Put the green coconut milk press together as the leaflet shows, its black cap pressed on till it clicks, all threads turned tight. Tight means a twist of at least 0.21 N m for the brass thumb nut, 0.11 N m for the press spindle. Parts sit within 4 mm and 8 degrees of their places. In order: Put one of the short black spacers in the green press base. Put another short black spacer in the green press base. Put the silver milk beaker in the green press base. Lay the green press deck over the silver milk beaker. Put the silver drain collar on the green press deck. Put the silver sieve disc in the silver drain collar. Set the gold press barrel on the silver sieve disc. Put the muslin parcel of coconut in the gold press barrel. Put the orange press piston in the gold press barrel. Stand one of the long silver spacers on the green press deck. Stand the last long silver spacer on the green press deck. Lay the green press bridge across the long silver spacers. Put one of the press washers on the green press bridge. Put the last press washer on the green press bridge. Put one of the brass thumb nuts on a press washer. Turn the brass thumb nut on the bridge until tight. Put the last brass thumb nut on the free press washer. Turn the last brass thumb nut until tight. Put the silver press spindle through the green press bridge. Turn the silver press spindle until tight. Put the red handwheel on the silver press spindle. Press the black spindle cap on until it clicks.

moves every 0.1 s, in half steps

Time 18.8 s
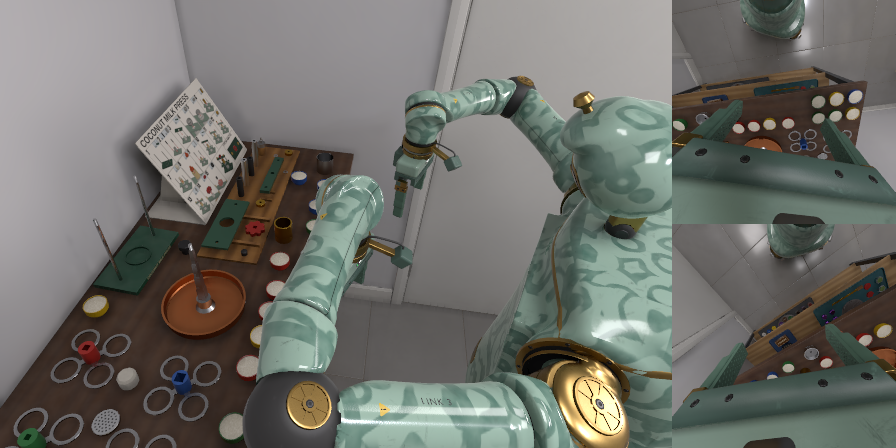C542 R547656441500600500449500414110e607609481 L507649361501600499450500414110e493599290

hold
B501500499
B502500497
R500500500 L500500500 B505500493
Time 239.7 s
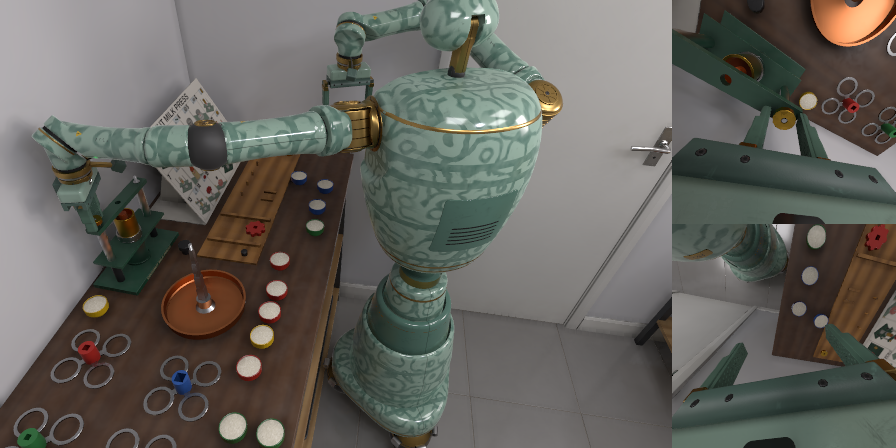C542 R513648532500600500403500474110e583586550 L370671431498600500524500403037e443612426

L503498500500394500500
L503500500500394500500
L500500500500394500500
L500498500500394500500
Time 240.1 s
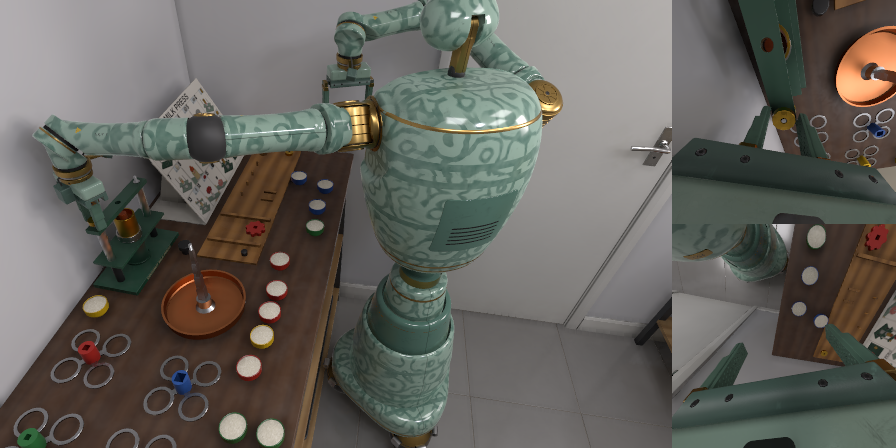C542 R513648532500600500403500474110e583586550 L370671431499600498586500448037e442609428

L500498500500416500500
L501498498500458500500
hold
hold
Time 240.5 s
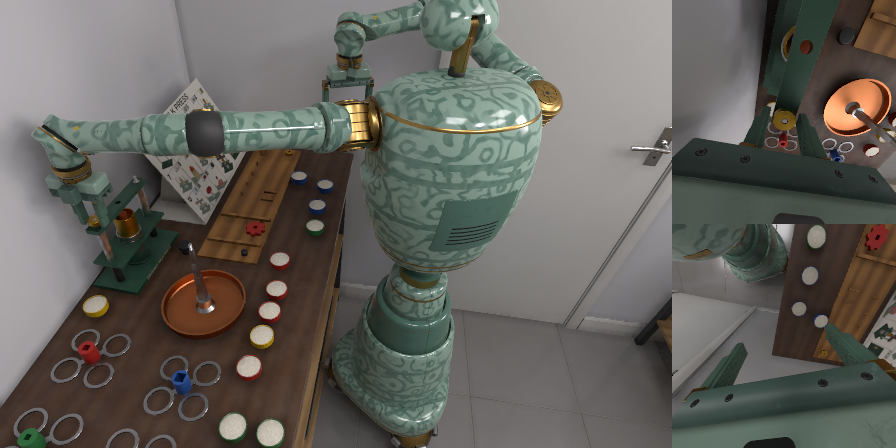C542 R513648532500600500403500474110e583586550 L370671431500600497599500484037e442608429

hold
L502500501502544501479
L502500501502588501500
L501498498500606500500
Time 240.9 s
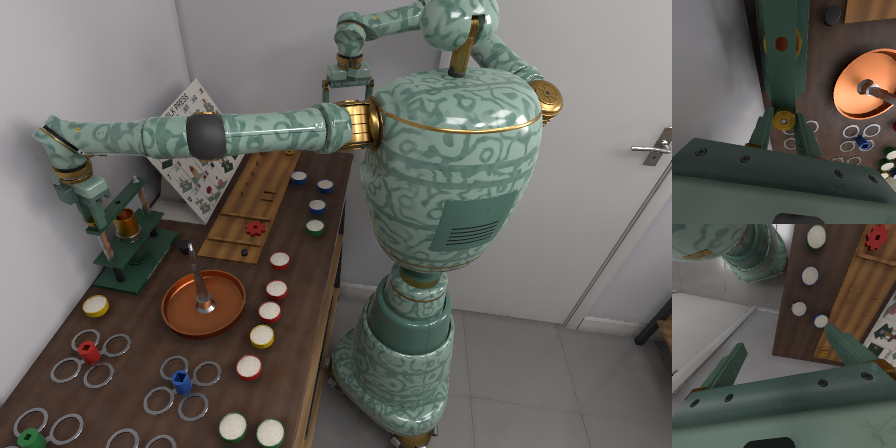C542 R513648532500600500403500474110e583587550 L370671431499600498589500455029e443609427

L500498500500606500500
L500498500502606501500
L500498500502608501500
L500498500499608502500
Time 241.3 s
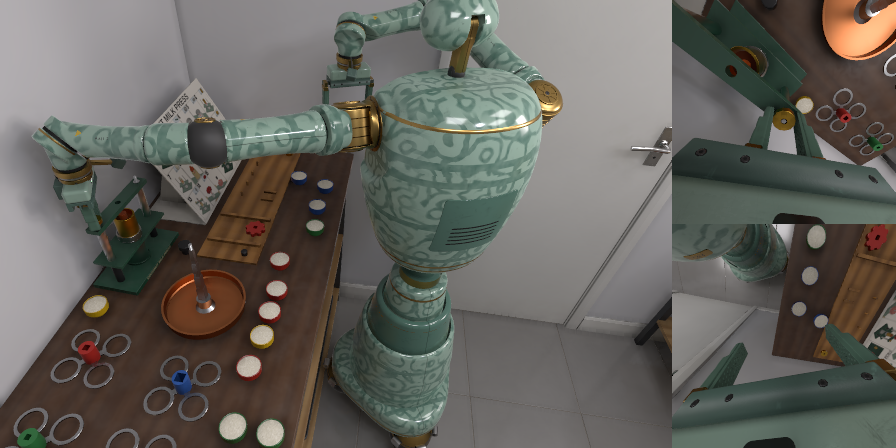C542 R513648532500600500403500474110e583587550 L370671431499600500521501402029e443612426

L499498502500606503500
L499498502502606501500
L500498500500606500500
L500498500502606501500
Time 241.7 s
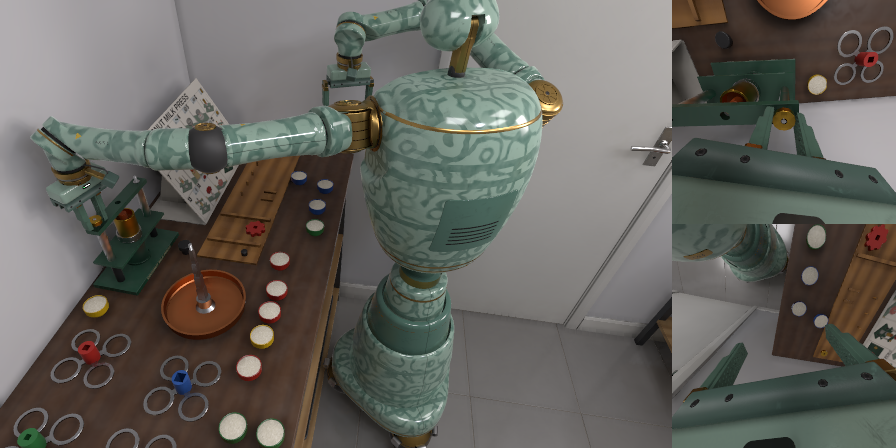C542 R513648532500600500403500474110e583586550 L370671431499600502446501416029e443615426

L502498501502606501500
L502498501502606501500
L502498501500606500500
L502498501500608500500
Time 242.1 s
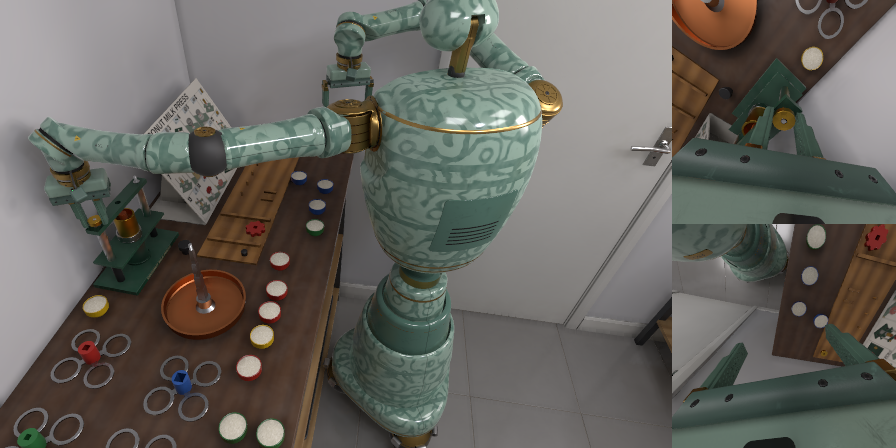C542 R513648532500600500403500474110e583586550 L370671431501600502402501478029e442617426

L502498501500608500500
L502498501500606500500
L502498501500606500500
L502498501500606500500e497518508
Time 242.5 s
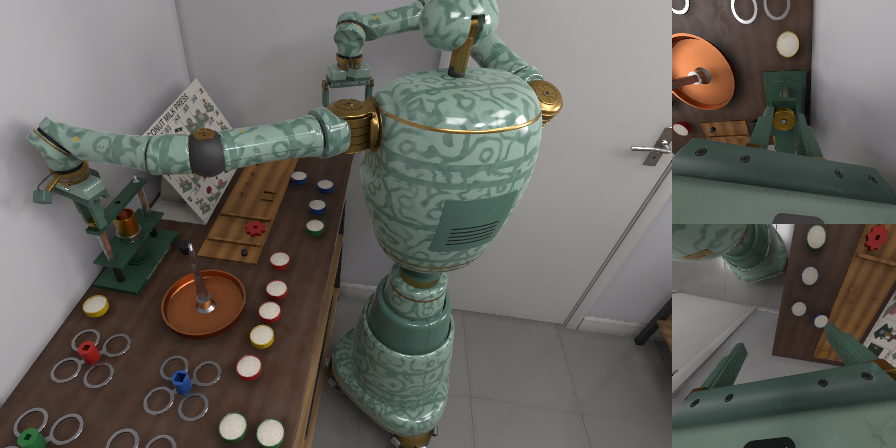C542 R513648532500600500403500474110e583586550 L370671431503600501416502554029e441619428

L503498500503600500500
L503498500501564498500
L502498501500524500500
hold
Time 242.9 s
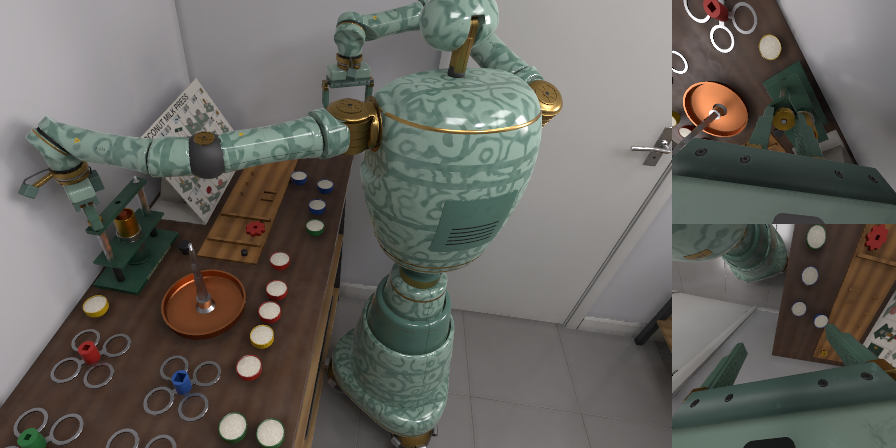C542 R513648532500600500403500474110e583587550 L370671431503600501442502581029e441621429

hold
L502498501500500500510
L502498501500500500508
hold
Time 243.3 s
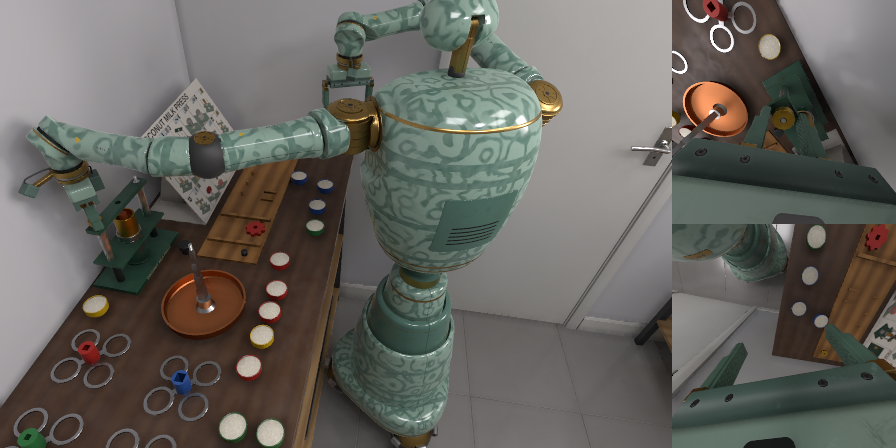C542 R513648532500600500403500474110e583587550 L370671431503600501442501581037e441621430

hold
L501500498500492500500
L501500498500456500500
L501498498500416500500
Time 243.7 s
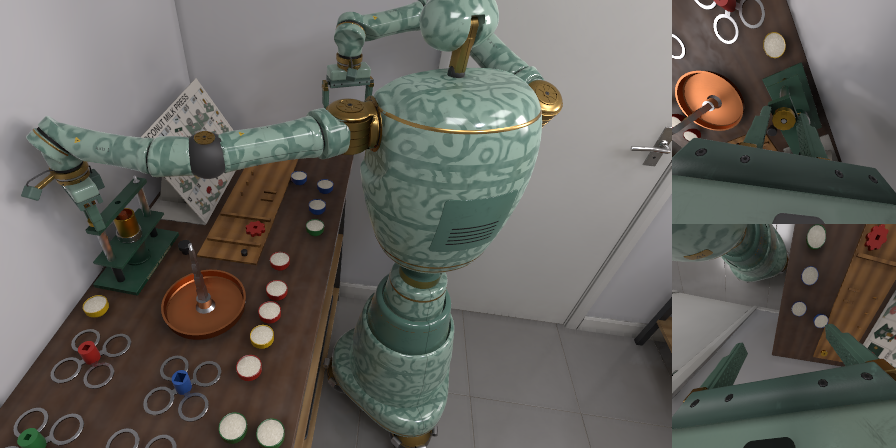C542 R513648532500600500403500474110e583587550 L370671431503600501426502567037e441621429

L500498500500396500500
L500498500500394500500
L500498500500394500500
L500498500500394500500
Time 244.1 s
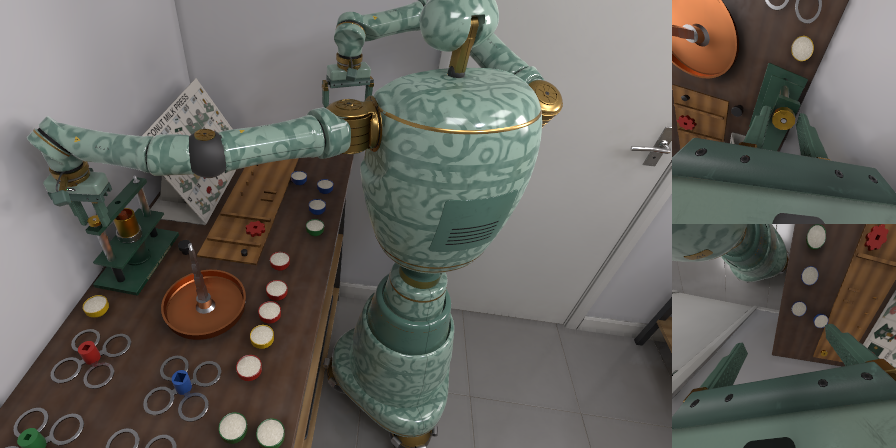C542 R513648532500600500403500474110e583587550 L370671431501600502400501495037e442619428

L500500500500394500500
L500500500500394500500
L501498498500394500500
L500498500500394500500
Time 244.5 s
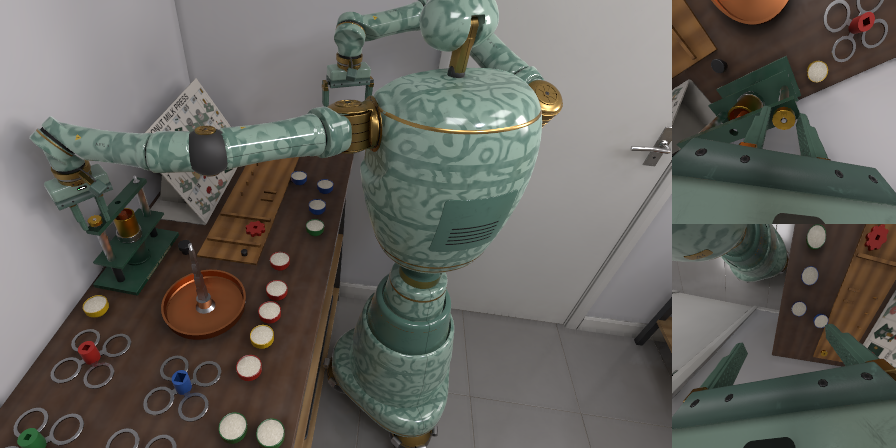C542 R513648532500600500403500474110e583587550 L370671431499600502433501426037e443616426

L500498500500394500500
L500498500500394500500
L501500498500392500500
L501500498502392501500
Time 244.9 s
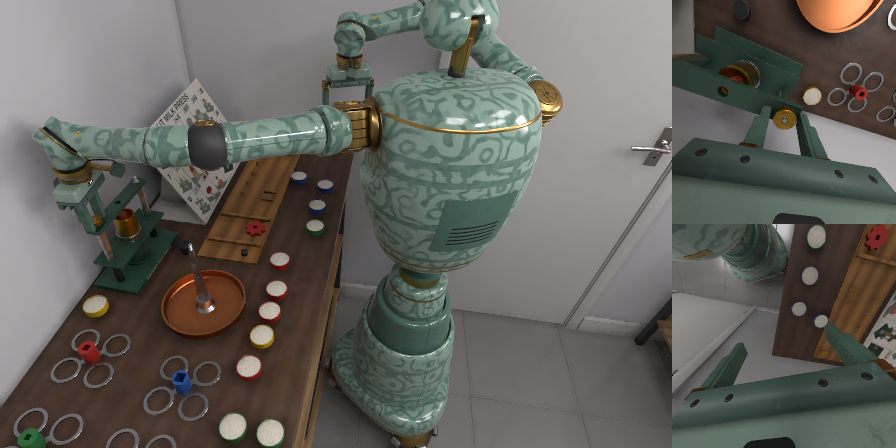C542 R513648532500600500403500474110e583587550 L370671431498600500505500400037e443613426

L501498498502394501500
L501498498500394500500e499492504
L501500498500394500500
L500500500500394500500
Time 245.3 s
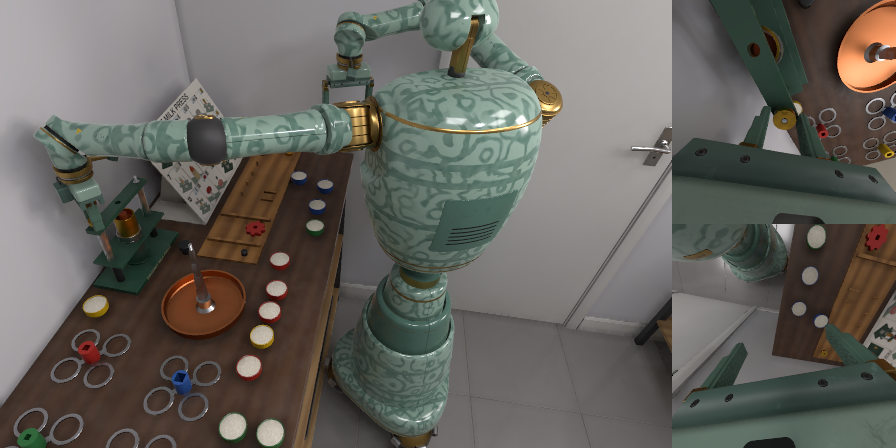C542 R513648532500600500403500474110e583587550 L370671431498600498574500433037e443610426

L501498498500394500500
L503498500500402500500
L503498500500438500500
L500500500502476501500
